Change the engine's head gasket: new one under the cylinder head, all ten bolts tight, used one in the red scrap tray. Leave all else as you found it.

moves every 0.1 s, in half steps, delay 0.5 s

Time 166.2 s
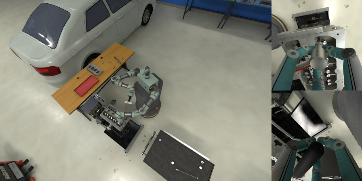C559 R442900452483597485596512473004t500490647i509505646m492505647e391831492 L415882354494599489474488404014t500523646i511494646m491496645e488833371

Rt500503498 Lt501467481i468526466
hold
R502496502
hold
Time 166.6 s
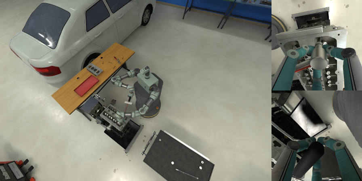C559 R442902451483597485596513473004t500490648i509505646m492505646e391833492 L415884354494599489474488404014t500523646i511494646m491496645e488835371

R498496502
R481494508502496502500 L502496504500496500500
R461492512502490504500 L500496504502490500500
R447492516503486506500e474518559 L498496504502486500500t501467480m528522472
R443492514501486506500t500501499m498494500e471522565 L498496502502484500500
R445494514501488506500t500498500m500491499e478522559 L500496502502484500500
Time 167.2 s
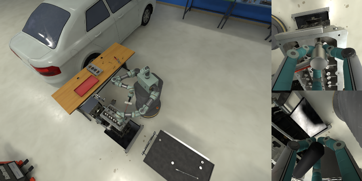C559 R442903451483597485596513473004t500490647i509505646m491506646e391834492 L415885354494599489474488404014t500523646i511494646m491496645e488835371

R445494512500492504500t500498501m500484498 L500496502502486502500
R447496510500494504500t500498501m502478497 L500496502502488502500
R447492510500496502500m503473496 L502496502500490502500
R447494508500496502500m505468494 L502496502500490500500
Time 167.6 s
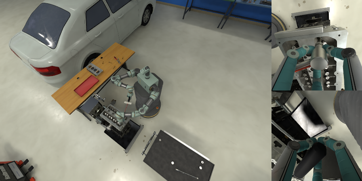C559 R438902452482597485597514479006t500492646i509505646m491512647e389834497 L414885354494599489478488403014t500523646i512495646m491496645e487835371

R445494508500498500500m507464493 L502496502500490500500
R443494508498498500500m509460491 L502496502500488500500
R441494508498498500500m510456489 L502496502500488500500t501466480i467524467m527524472
R439494508498498500500m511450488 L502496502500488500500
